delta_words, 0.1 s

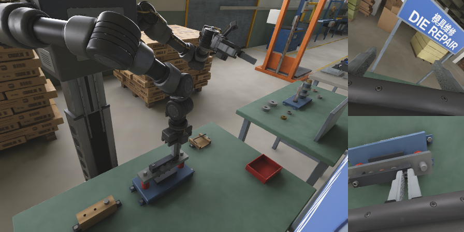R 39 539 553, 0 100 0, 77 0 64, 8. L 253 185 674, 43 7 -90, -84 -34 -43, 110. Base. Camera 670, 3 55 83, 100 -6 0

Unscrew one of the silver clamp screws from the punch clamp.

R up 2 cw 34 open 15 L right 0 B500500500
